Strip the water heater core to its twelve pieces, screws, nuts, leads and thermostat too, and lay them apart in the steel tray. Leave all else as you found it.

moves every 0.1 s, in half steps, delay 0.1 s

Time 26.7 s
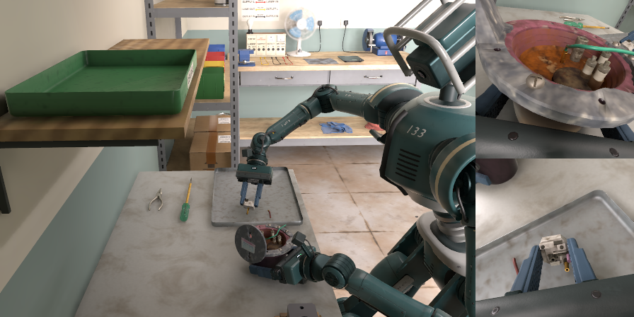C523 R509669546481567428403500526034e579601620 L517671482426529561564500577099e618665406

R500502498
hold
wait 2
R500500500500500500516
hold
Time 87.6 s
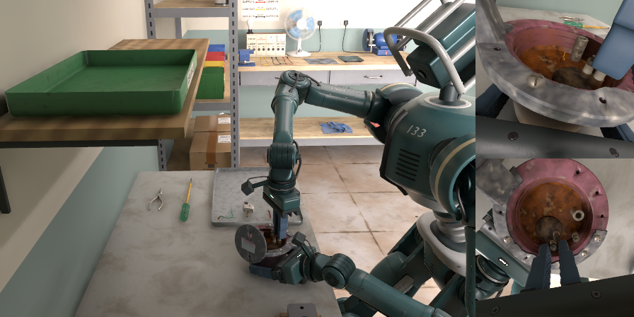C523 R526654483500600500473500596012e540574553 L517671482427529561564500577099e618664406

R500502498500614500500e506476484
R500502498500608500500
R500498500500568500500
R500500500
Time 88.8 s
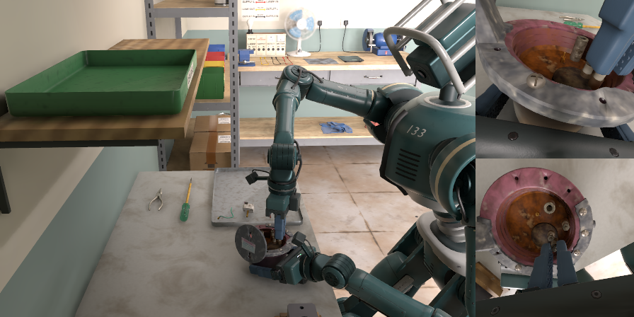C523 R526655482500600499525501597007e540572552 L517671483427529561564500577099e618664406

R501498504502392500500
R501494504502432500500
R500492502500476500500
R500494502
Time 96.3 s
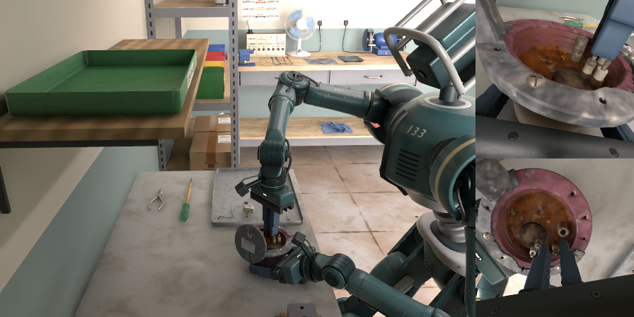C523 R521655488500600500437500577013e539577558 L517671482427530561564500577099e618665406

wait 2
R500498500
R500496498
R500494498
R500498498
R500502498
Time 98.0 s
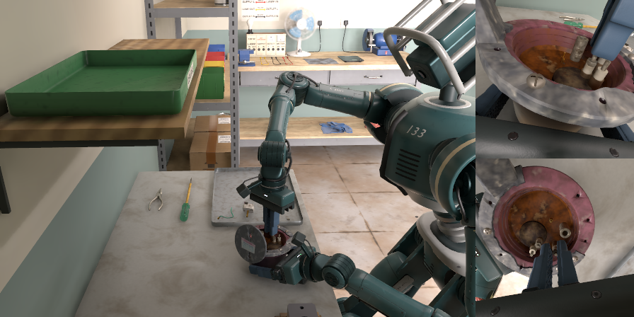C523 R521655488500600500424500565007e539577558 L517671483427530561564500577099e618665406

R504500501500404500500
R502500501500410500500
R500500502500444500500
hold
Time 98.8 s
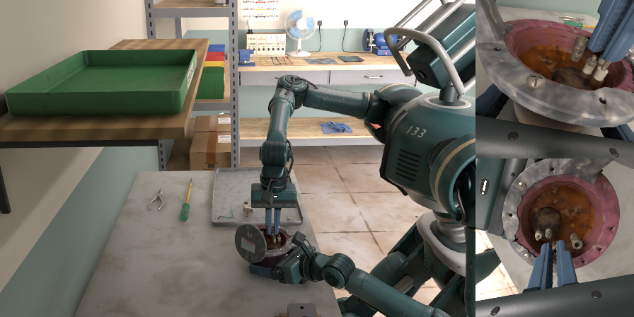C523 R522655488500600500400500501007e539580559 L517671483427530561564500577099e618665406

R499500502500516502510
R498500500500536502505
R498500500500562500500e502484493
R498500500500586498500
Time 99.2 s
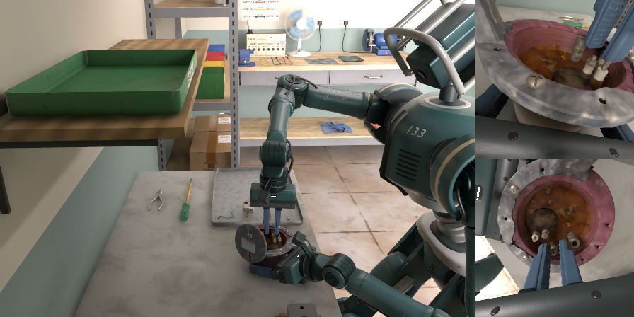C523 R522655488499600500401499513012e539579559 L517671483427530561564500577099e618665406

R496498501500596498500
R496500501500590500500
R498500500500556500500
hold
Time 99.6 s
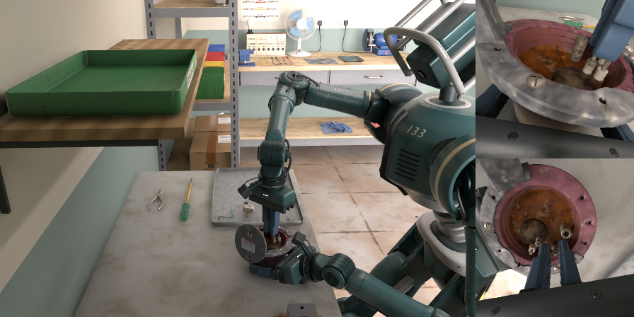C523 R521655488500600500431500572012e540576558 L517671483427530561564500577099e618665406

hold
hold
R504500501502484500494
R504500501502466500500
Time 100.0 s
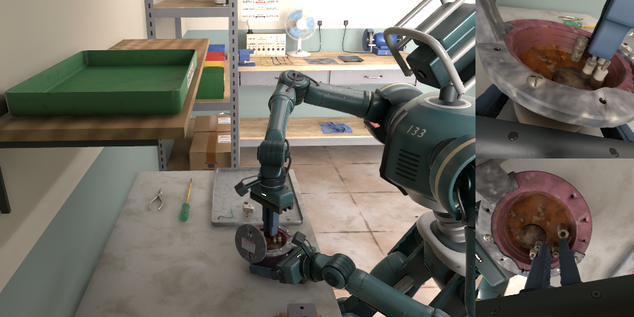C523 R521655488500600500437500578012e540576558 L517671483427530562564500577099e617664405

R502500501500438500500
R504500499500414500500
R504500499500406502500
R502500500500410500500
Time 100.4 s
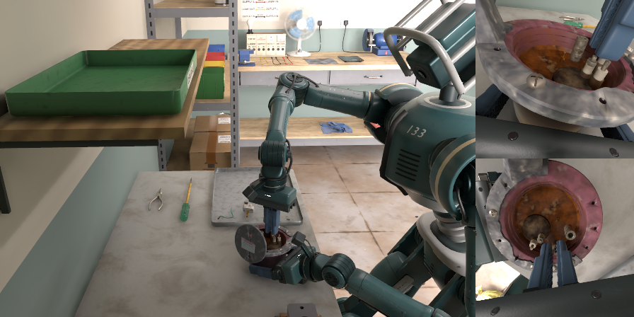C523 R522655488500600500410500544008e539578558 L517671483427530561564500577099e618665406

R502500500500444500500
R500500500500480500500
hold
hold
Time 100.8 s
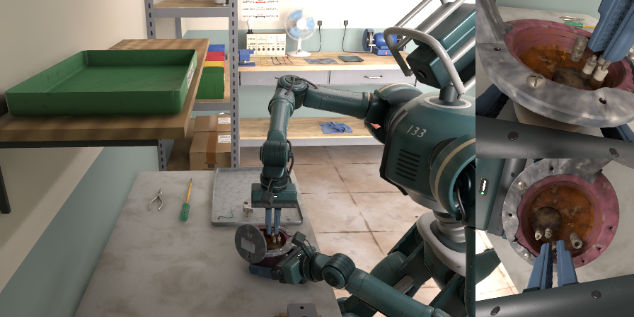C523 R522655488500600500400500501008e539580559 L516671482426530561564500577099e618665406

R498502500500516500505e501492498
R498502500500534500500
R498502500500560500500
R498502499500584500500
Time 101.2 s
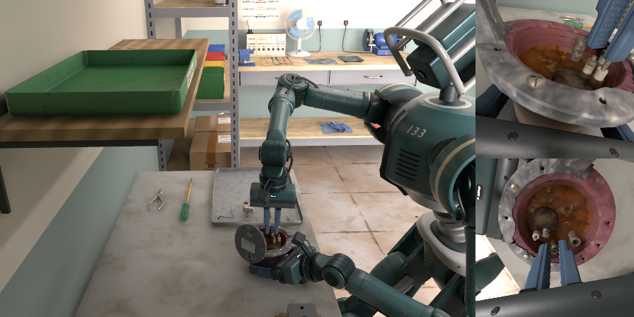C523 R522655488500600500401500514013e539578559 L516671482427530561564500577099e618665406

R498502499500596500500
R498500500500592500500
R498498500500556500500
R500498502500518500500
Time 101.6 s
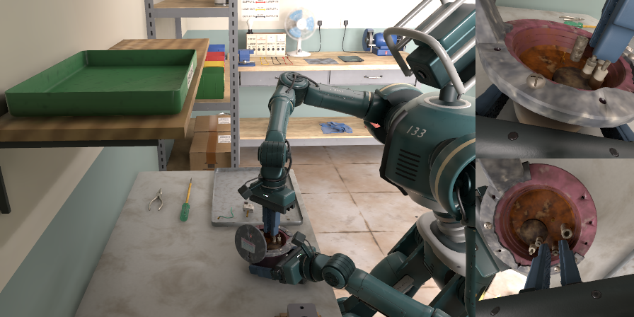C523 R521655488500600500431500572013e539577558 L517671483427530561564500577099e618665406

hold
hold
R502500501502484500494
R502500501502466500500
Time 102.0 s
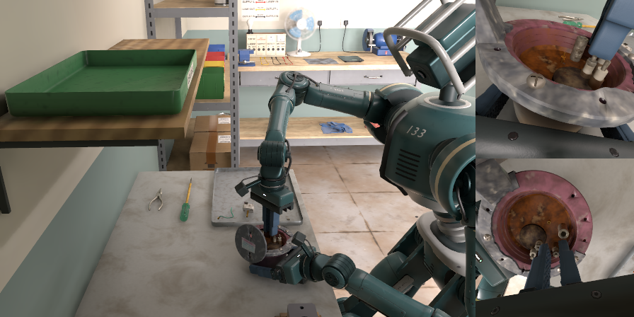C523 R521655488500600500437500578012e539577558 L517671483427530561564500577099e618665405

R502500501500440500500
R504500501500414500500e499506502
R504500501502404500497
R504500501502408500500
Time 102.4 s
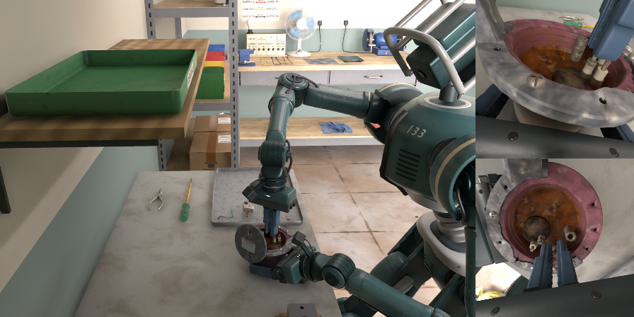C523 R521655488500600499410500544008e539578558 L517671483427530561564500577099e618665406

R500500502500442500500
hold
R499500502
hold
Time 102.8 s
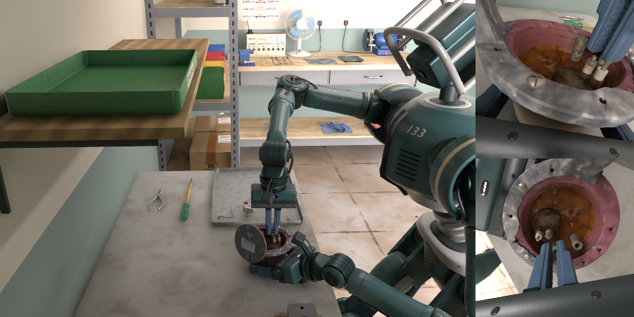C523 R522655488500600499400500502007e539579559 L516671483427530561564500577099e618665406

R499500502500502502505
R499500502500514502500
R499500502502532500500
R498500500501560498500
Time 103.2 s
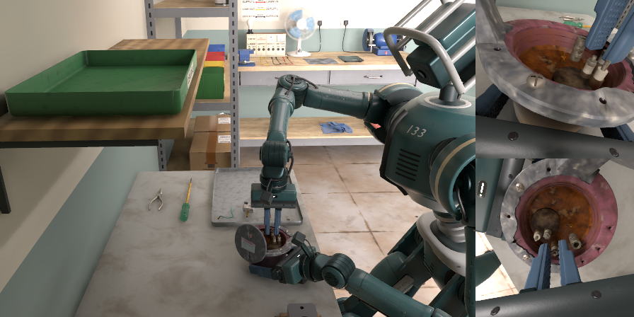C523 R522655488499600500400499509012e539579559 L517671483427530561564500577099e618664406

R498500500500586500500e503486495
R496498501500596500500
R498498500500590500500
R498500500500556500500
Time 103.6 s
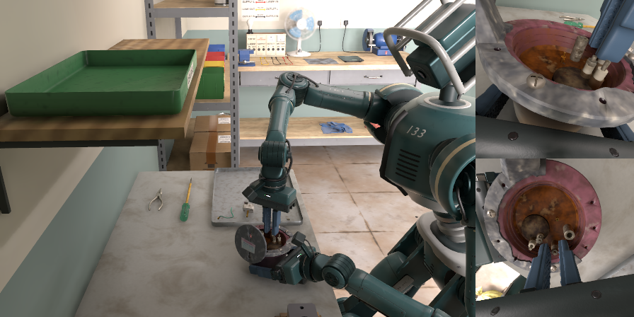C523 R521655488500600500420500560012e539577558 L517671482427530561564500577099e618665406

hold
hold
hold
R504500501500484500494
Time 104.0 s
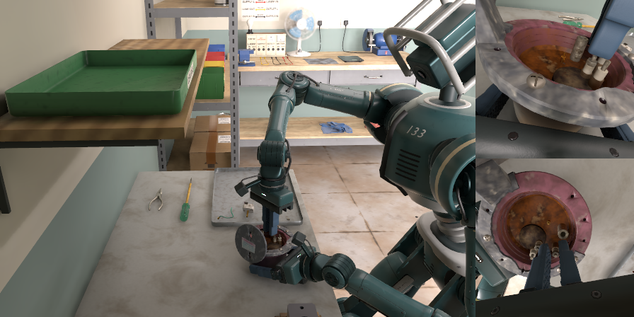C523 R521655488499600500437500578012e540576558 L517671483427529562564500577099e617665405

R504500501500466500500
R502500501500438500500
R504500501502414500500
R504502501502404500500e498506500
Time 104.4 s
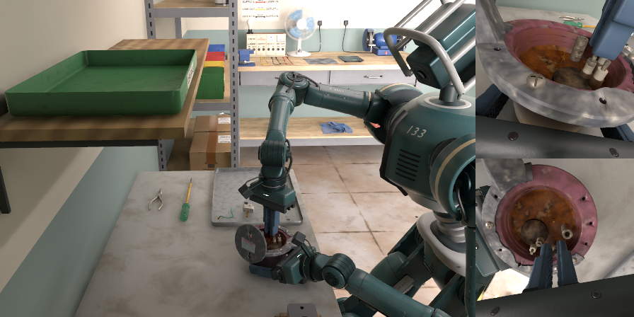C523 R521655488500600499419500559008e539577558 L517671483427530561564500577099e618665406

R502502500500408500500
R502500500500442500500
hold
hold
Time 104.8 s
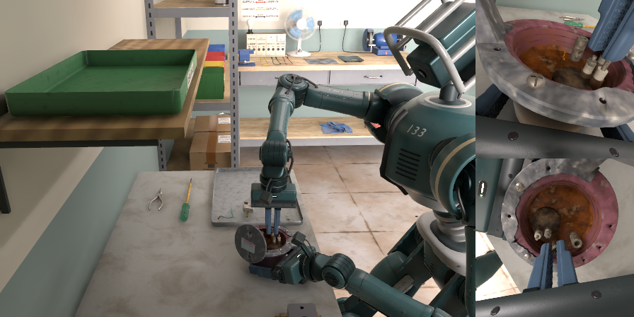C523 R522655488500600500400500503008e539579559 L516671483427529561564500577099e618664406

hold
R498502500500514500505
R498502500500534500500
R496502501500562500500
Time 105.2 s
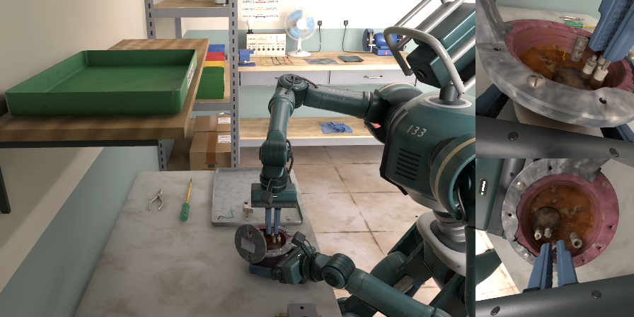C523 R522655488500600500400500509012e539579559 L516671482427529561564500577099e618664406

R498502499500584500500
R498500499500594500500
R498498500500590500500
R498500500500556500500
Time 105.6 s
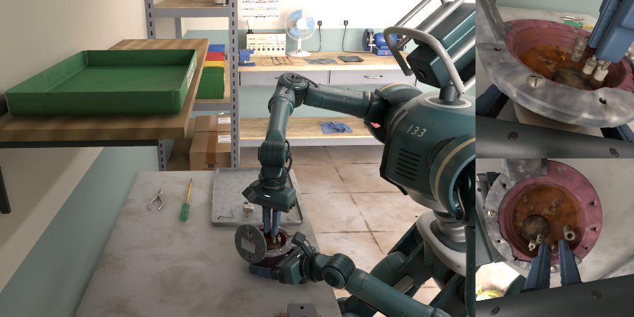C523 R521655488500600500420500560013e539578558 L516671482427530561564500577099e618664406

R500500502500520500500
hold
hold
R502500501502484500494
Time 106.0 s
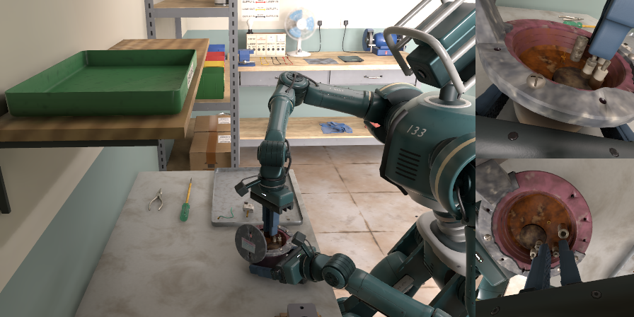C523 R521655488500600500437500578013e539577558 L517671483427530561564500577099e618664405

R502500501502466500500e501496498
R502500501500438500500
R504500501500414500500
R504500501500404500497
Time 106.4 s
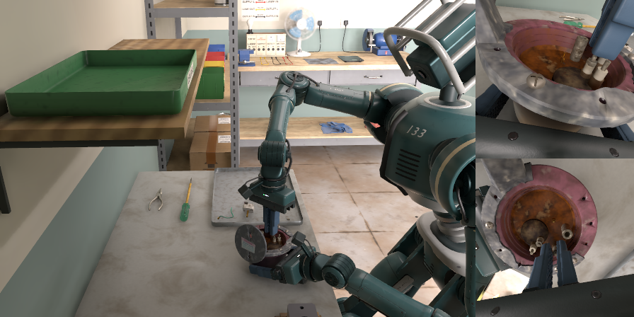C523 R521655488500600500419500559008e539577558 L517671483427530561564500577099e618665406

R504500501502408501500
R500500502502442501500
hold
hold
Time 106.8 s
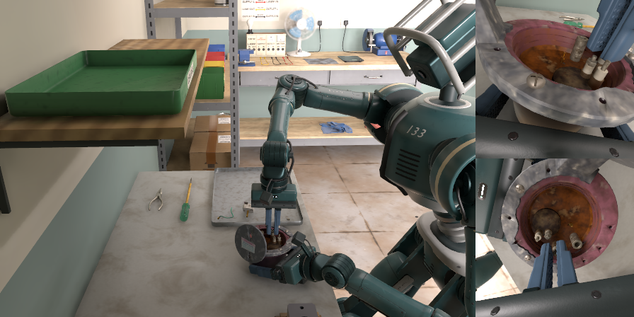C523 R522655488499600500400499503007e539579559 L517671483427530561564500577099e618665406

R499500504500500500500
hold
hold
R500500500500500500500
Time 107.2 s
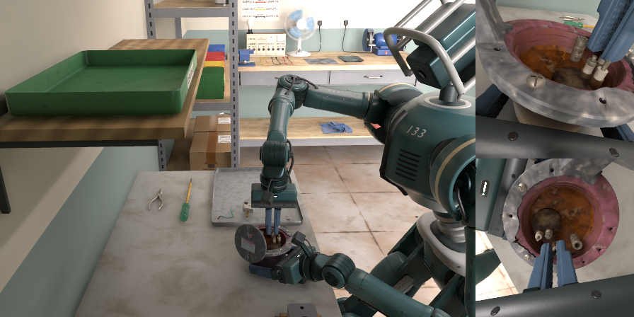C523 R522655487499600499400499502007e539579559 L516671483427530561564500577099e618665406

hold
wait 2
R499500502502514500505
R499500504502534500500
R499500502500560500500
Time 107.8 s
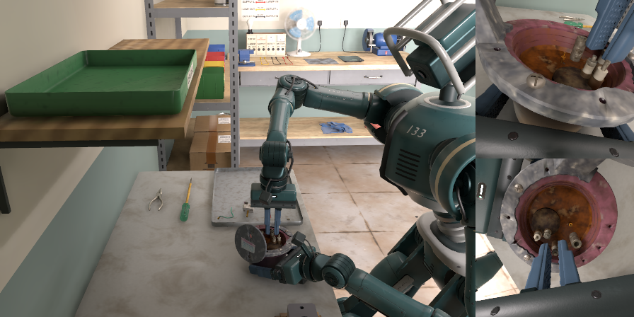C523 R522655488500600500401500514012e539579559 L517671483427530561564500577099e618665406

R498500500500584500500
R496500501500594500500
R496500501500590500500
R498500500500556500500
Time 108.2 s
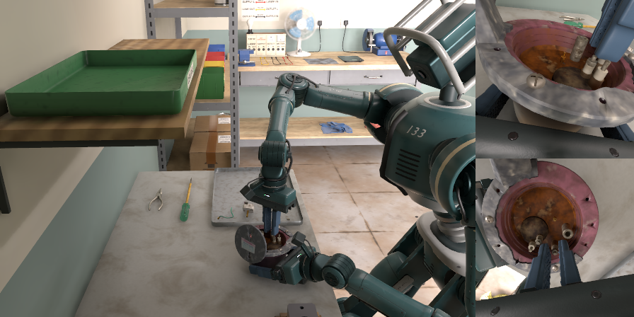C523 R521655488499600500431499572012e539578558 L517671483427530561564500577099e618665405

hold
R504500501500502498500
hold
R502500501502496500494
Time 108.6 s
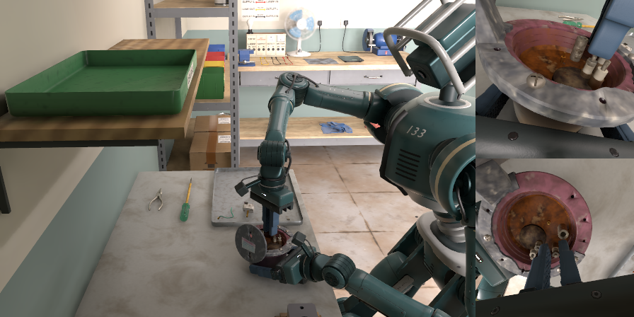C523 R521655488499600499437500578012e539577558 L517671483427529562564500576099e617664405

R504500501502484500500
R502500501500468500500
R504500501500440500500e500500500
R504500501502414500500
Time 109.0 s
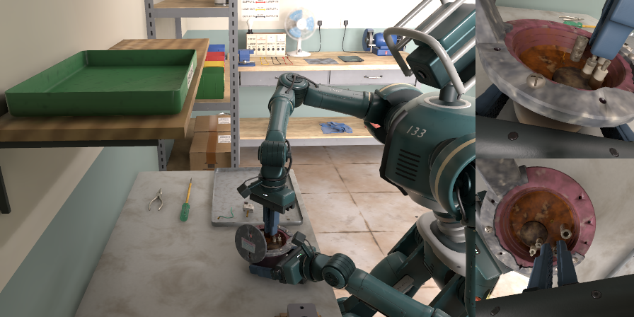C523 R521655488499600499425500566008e539578558 L517671483427530561564500577099e618665406

R504500501502402500500
R505500503502408500500
R501500504500442500500
hold
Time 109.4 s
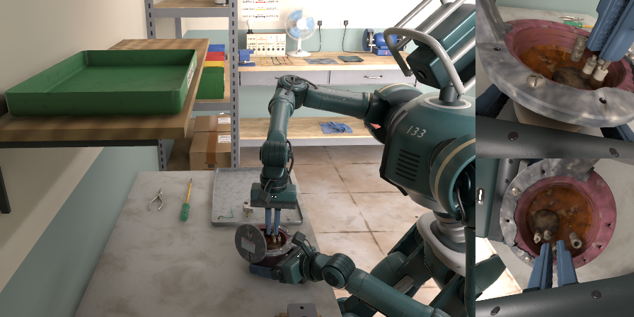C523 R522655488500600500400500506008e539579559 L517671483427530561564500577099e618665406

hold
hold
R500500500500500500500
hold
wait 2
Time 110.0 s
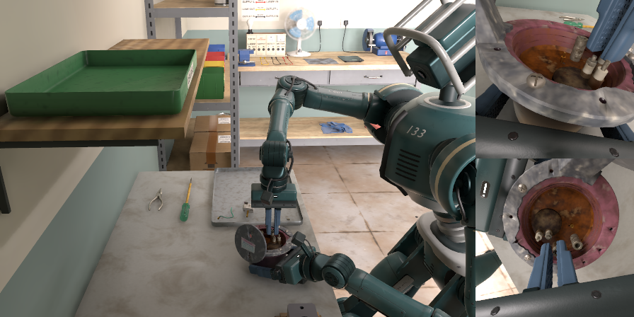C523 R522655487500600499400500503008e539580559 L516671483427529561564500577099e618665406

R500500500500500500500
hold
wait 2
R499500502502512500505
R497500505502532500500
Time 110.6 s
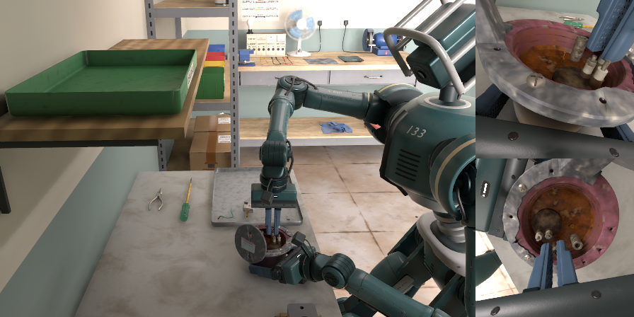C523 R522655487500600499400500504008e539580559 L516671483427529561564500577099e618665406

R497500503502560500500
R498500500502584500500
R498500500500594500500
R496500501500590500500
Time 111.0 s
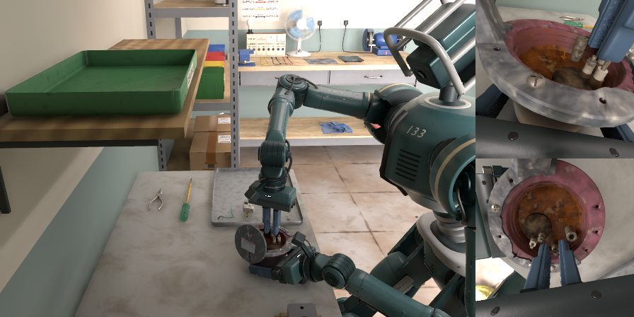C523 R521655488500600500415500552013e539579559 L516671482427530561564500577099e618665406

R498500500500556500500
R502500501500520500500
R502500501
hold
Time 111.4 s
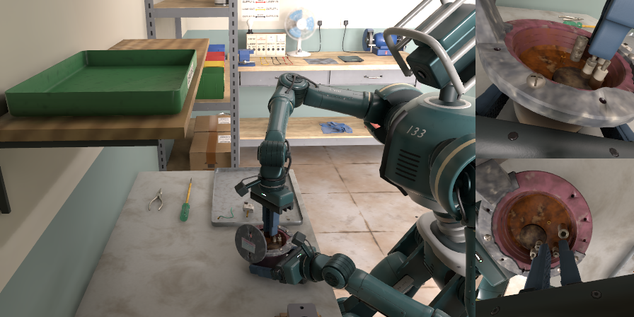C523 R521655488500600500438500578013e539578558 L517671483427529562564500577099e617665405

R502500501502496500494
R502500501502484500500
R502500501500466500500
R504500501500440500500
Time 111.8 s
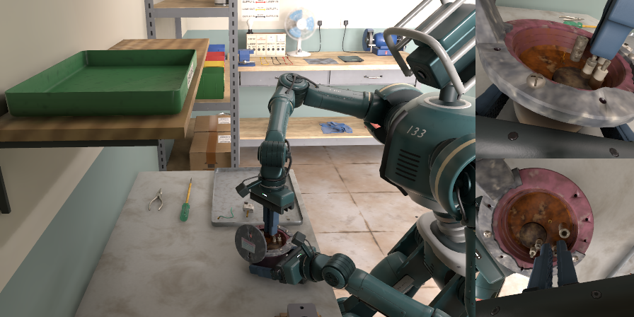C523 R521655488500600500431500573008e539578558 L517671483427530561564500577099e618665406

R504500501500416500497e499506502
R504500501502404500500
R502500501502408500500
R501500504502442500500
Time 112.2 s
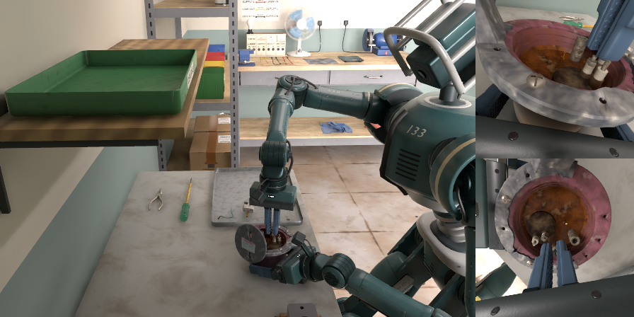C523 R522655488500600500402500519007e539580559 L517671483427530561564500577099e618664406

R499500504500478500500
hold
hold
R500500500500500500500
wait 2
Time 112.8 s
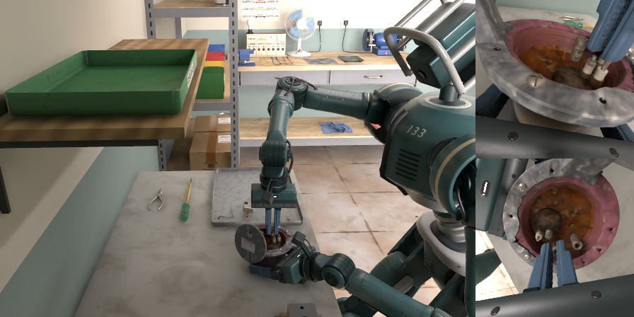C523 R522655488500600499400500502007e539581559 L516671483427529561564500577099e618665406

hold
R500500500
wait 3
R500500500500502500505
R499500502502514500500
R497500505502532501500
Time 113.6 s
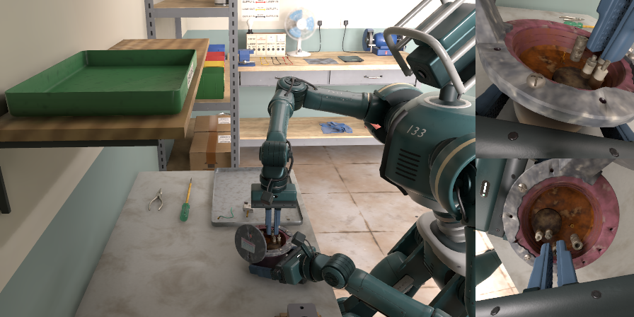C523 R522655487500600499400500504007e539581559 L516671483427529561564500577099e618664406

R497500505502560501500
R497500503500586500500
R496500499498596500500
R496500501500590500500
